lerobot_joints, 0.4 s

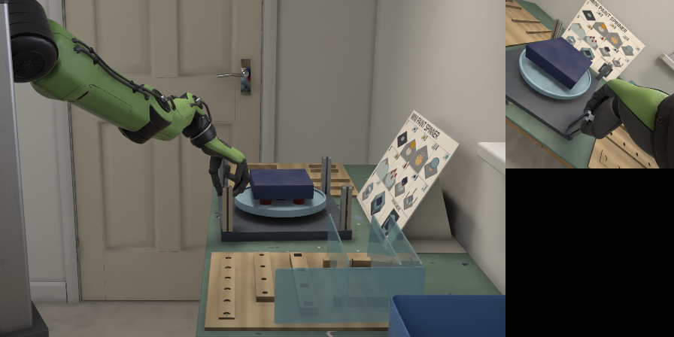R joints 37 48 36 -79 80, 416 -704 128, -2 2 -100, -38 -92 -1, 18, tips 16 28 124, 23 62 125, 7 62 125, -10 43 56. Torso joints 770. Base. Camera -1010 50 627, 84 -48 -27, -50 -87 1
{"j1.pos": 37.5, "j2.pos": 47.8, "j3.pos": 35.7, "j4.pos": -78.7, "j5.pos": 80.1, "grip.pos": 19, "thumb_x.pos": 15.6, "thumb_y.pos": 28.4, "thumb_z.pos": 124.4, "index_x.pos": 23.2, "index_y.pos": 61.6, "index_z.pos": 125.4, "middle_x.pos": 7.1, "middle_y.pos": 61.7, "middle_z.pos": 124.8, "ring_x.pos": -10.1, "ring_y.pos": 43.0, "ring_z.pos": 56.2, "t1.pos": 770.4, "forward.pos": 0.0, "left.pos": 0.0, "turn_left.pos": 0.0}

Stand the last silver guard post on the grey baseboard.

{"j1.pos": 37.4, "j2.pos": 47.8, "j3.pos": 35.6, "j4.pos": -78.6, "j5.pos": 80.1, "grip.pos": 23, "thumb_x.pos": 15.6, "thumb_y.pos": 25.9, "thumb_z.pos": 124.4, "index_x.pos": 23.2, "index_y.pos": 64.0, "index_z.pos": 125.6, "middle_x.pos": 7.3, "middle_y.pos": 64.0, "middle_z.pos": 125.0, "ring_x.pos": -10.1, "ring_y.pos": 42.1, "ring_z.pos": 56.7, "t1.pos": 770.3, "forward.pos": 0.0, "left.pos": 0.0, "turn_left.pos": 0.0}
